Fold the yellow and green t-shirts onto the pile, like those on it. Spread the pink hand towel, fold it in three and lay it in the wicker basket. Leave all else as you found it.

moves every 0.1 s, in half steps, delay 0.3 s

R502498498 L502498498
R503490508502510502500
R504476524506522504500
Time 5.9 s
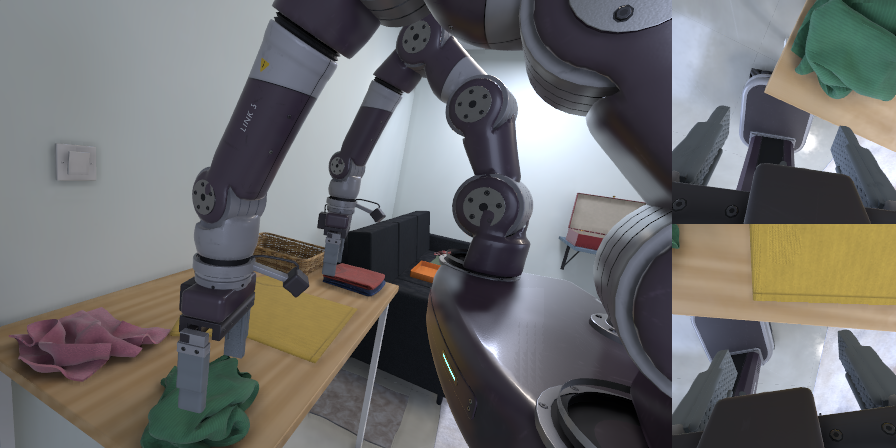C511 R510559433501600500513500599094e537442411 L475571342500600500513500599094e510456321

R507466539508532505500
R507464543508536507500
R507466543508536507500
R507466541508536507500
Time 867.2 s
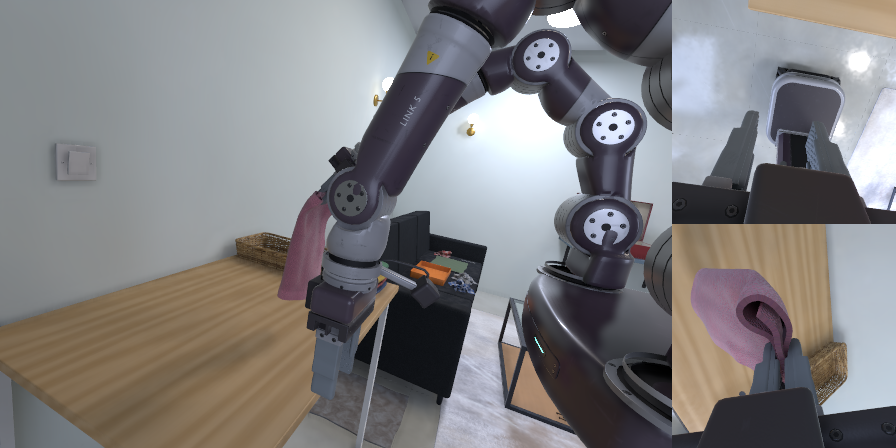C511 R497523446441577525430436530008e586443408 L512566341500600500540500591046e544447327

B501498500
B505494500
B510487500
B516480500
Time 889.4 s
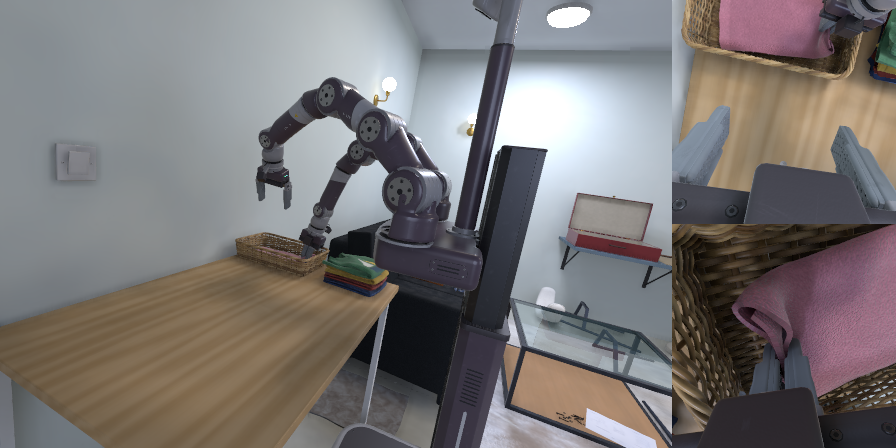C511 R484605574479597511411476538008e530488551 L453543530505592539593509465094e505459471

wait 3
R506500502498498500526
hold
R506498500
R508492499496500498500
R510484497494500496500
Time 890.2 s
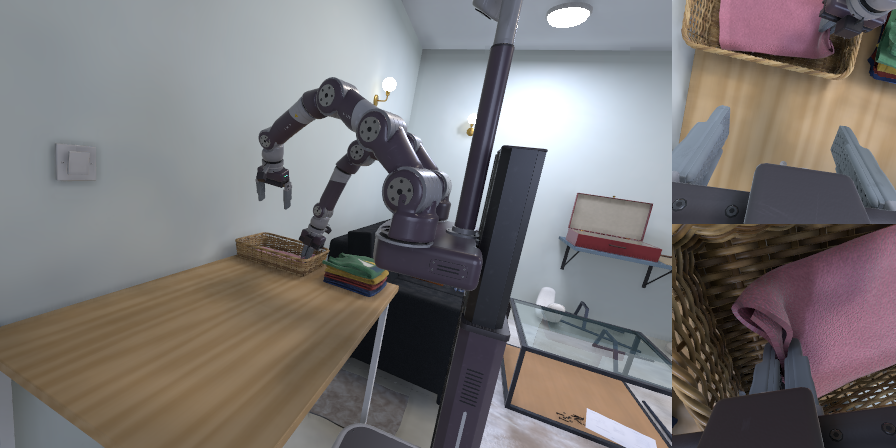C511 R484605574479597511410476538008e530488551 L453543530505592539593509465094e505459471

R512474497492500493500
R514464497493498491500
R514452497495498492500
R510436499495500490500
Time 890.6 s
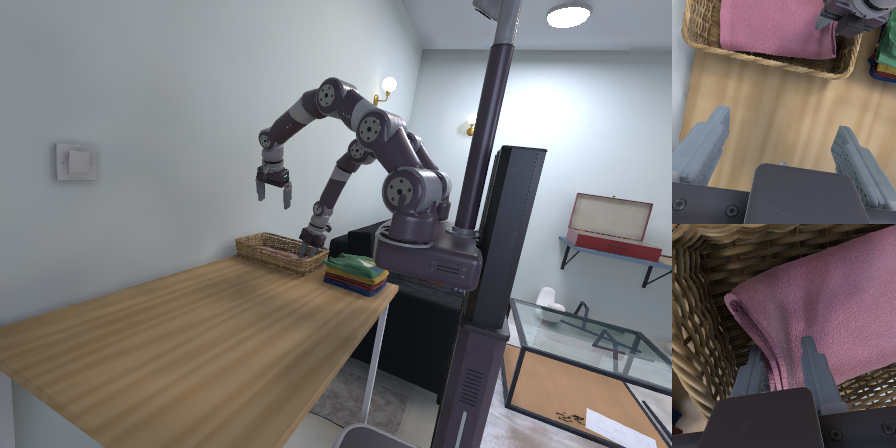C511 R484603573481598509410479538034e531485551 L453543531505592539593509465094e505459471

R506424500493500489500
R498414504493500491500
R492414505494500494500
R492442505
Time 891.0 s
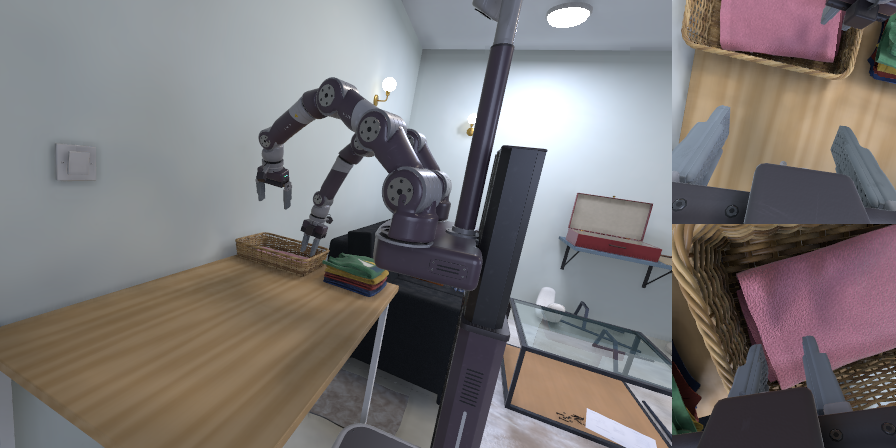C511 R486591572488599506409487539034e533476550 L453543530505592539593509465094e505459471

R498478502
hold
hold
R512472501500500502540 L535502481496500500500
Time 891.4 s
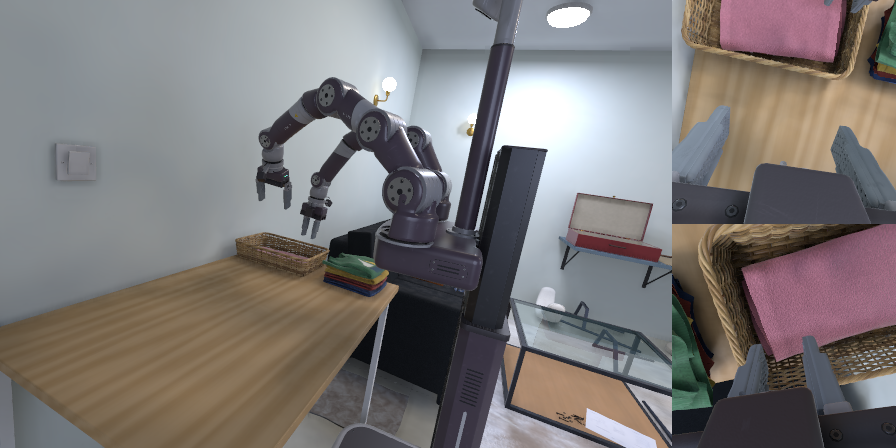C511 R485577573492600503408491539034e535469549 L453543530505592539593509465094e505459471

R518440501502500504540 L565502459494502500500
R524422500502500504540 L582498450492502499500
R524422500502500504520 L582498450492502499500
R520424501502500504500 L580502452490502497500
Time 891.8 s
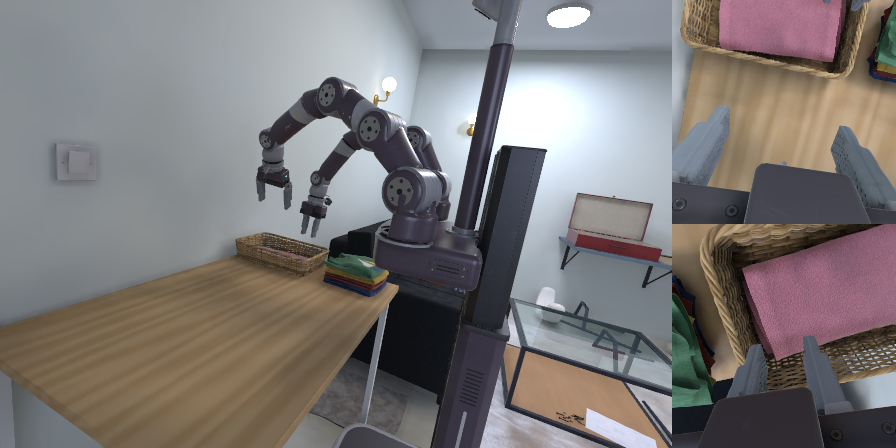C511 R485574573491600503408491539064e539464547 L456544528506593537593509465094e509455468

R520428505502498504500 L578504453490502497500
R528434506 L577506459490502497500
R538436507502500502500 L579508466490502497500
R542438507 L581510468490502497500
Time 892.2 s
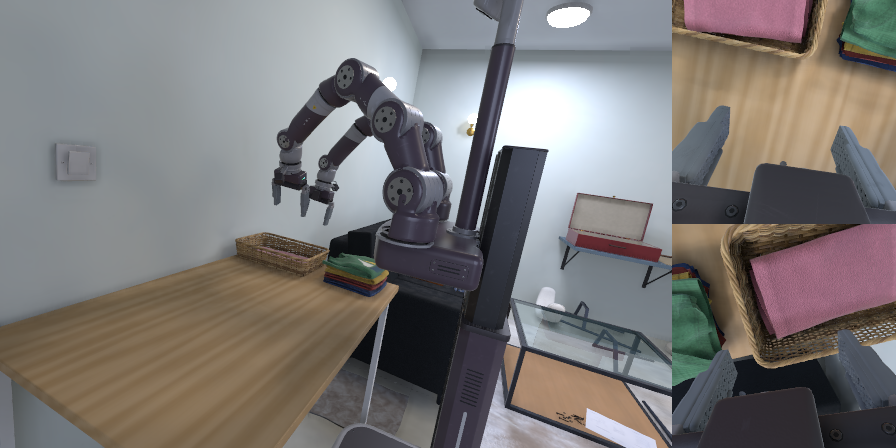C511 R489559573488599505409487539094e545456544 L471543519506594533593507463094e516448464

R541438509502500502500 L580510470490502497500
R541438509502500502500 L578508470490502497500
R539442509 L572508473492502497500
R528464506500500500500 L547506483
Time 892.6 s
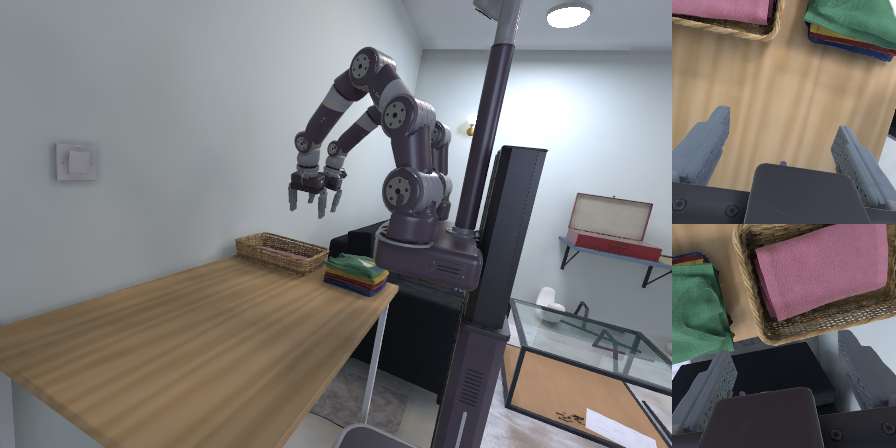C511 R496543574486599507409484538094e557445540 L488545510508596527592503462094e526441459

L520504495496500500500
hold
hold
hold
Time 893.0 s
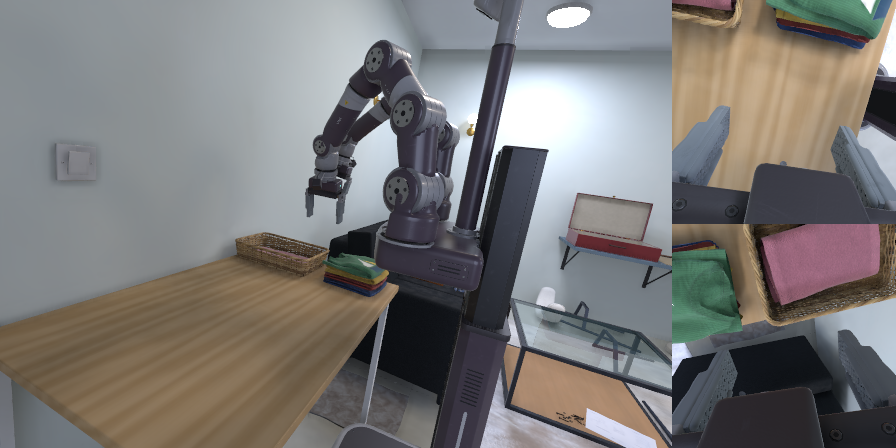C511 R502533575485598508409483538094e564441537 L500546505509597523592501461094e531439457

B493500500
B479500500
B464500500
B451499502
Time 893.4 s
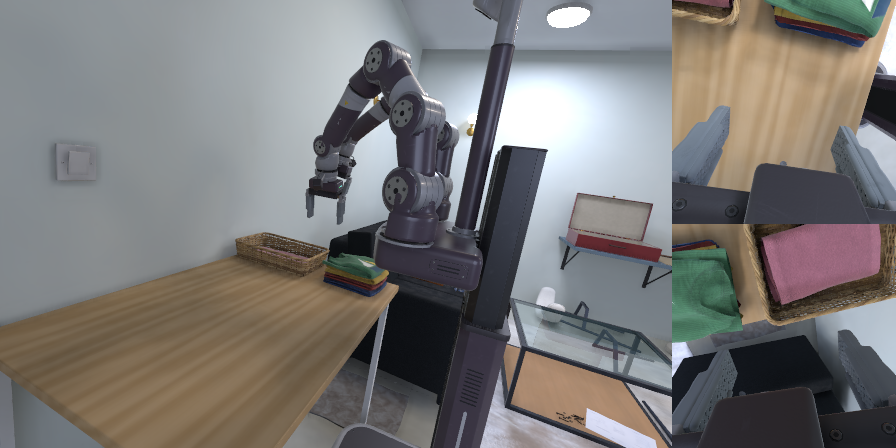C511 R501534575485599508409483538094e563441537 L499546505509597522592500461094e531439457

B442498503
B436498502
L504500502500500500500 B436499501
B441501499
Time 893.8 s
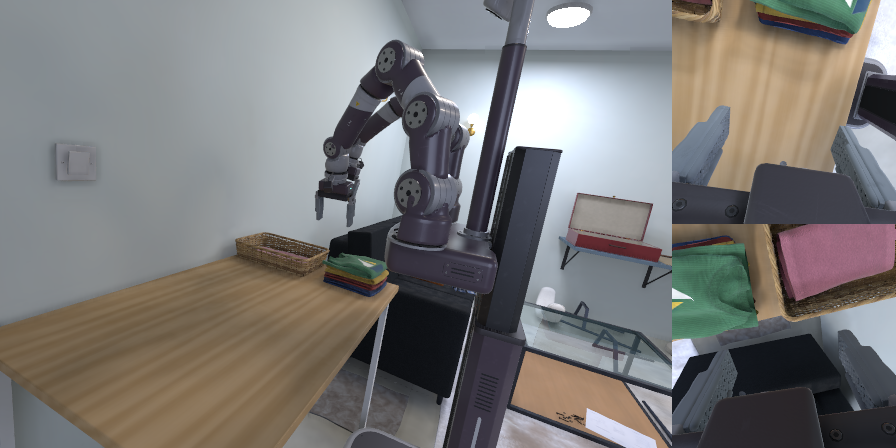C511 R515534569485599508409483539094e582440528 L513546499510597522592500461094e549439448

B451502498
B463502498
B476502499
B490501499
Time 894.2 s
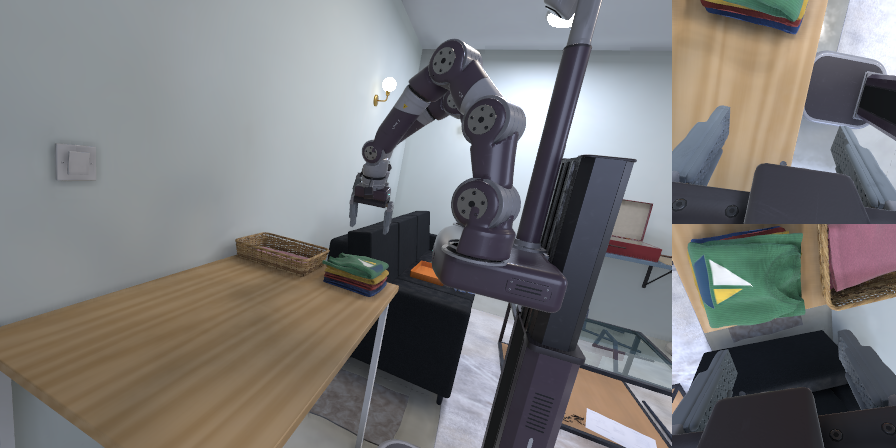C511 R538533559485598508409483538094e599441522 L536545489509597523592500461094e567439442

L502502504
hold
hold
hold
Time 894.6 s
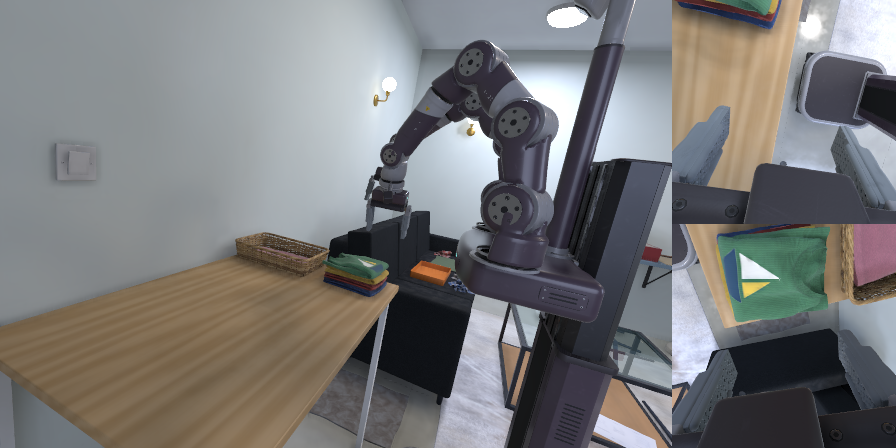C511 R548533555485598508409483538094e609441518 L546546485509597523592500461094e577440438

hold
hold
hold
hold
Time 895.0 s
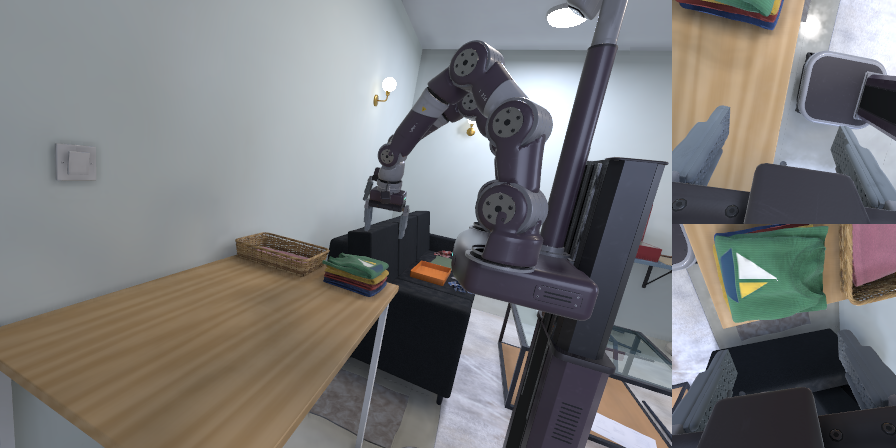C511 R547534556485599508409483539094e610441517 L545546486510597523592500461094e577439437

hold
hold
R506500498 L506500500
R506502500
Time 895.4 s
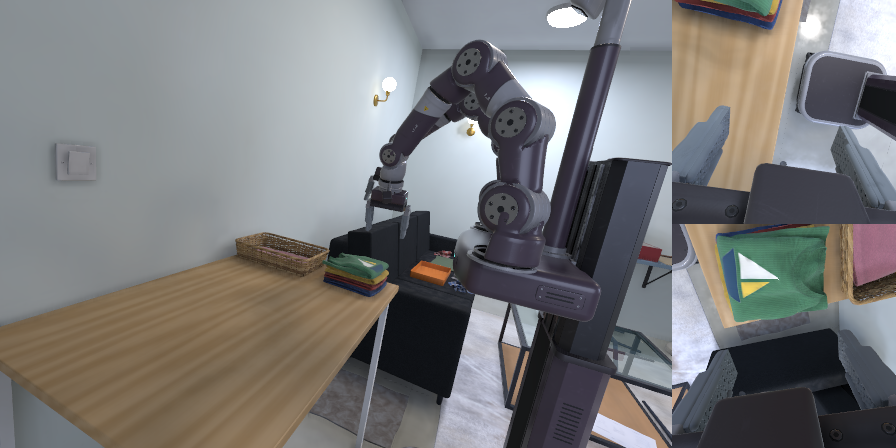C511 R547534556485599508409483539094e609441518 L545546486510597523592500461094e577439438

hold
hold
hold
hold
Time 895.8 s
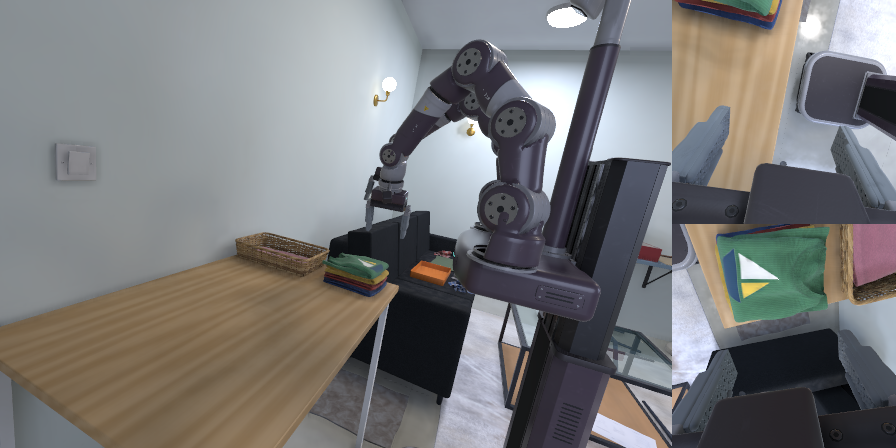C511 R548534555485599508409483538094e609441517 L545546486510597523592500461094e577439437

hold
hold
hold
hold
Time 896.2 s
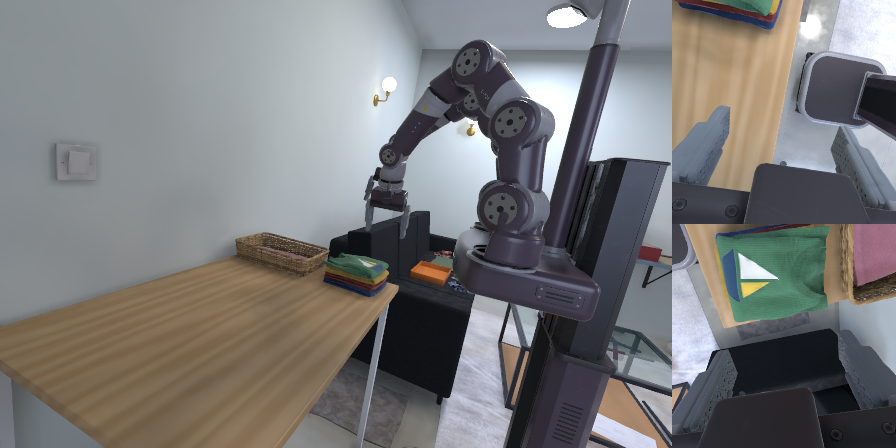C511 R547534556485599508409483539094e609441517 L545546486510597523592500461094e577439437

hold
hold
hold
hold
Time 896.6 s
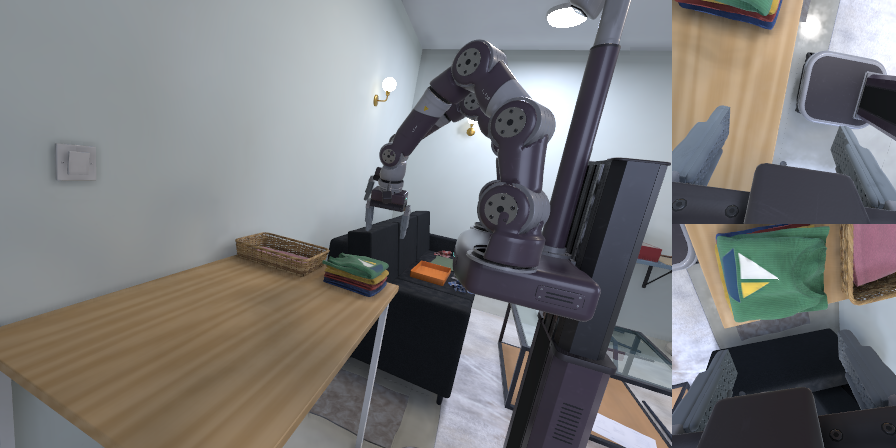C511 R547534555485599508409483539094e609441517 L545546486510597523592500461094e577439437

done
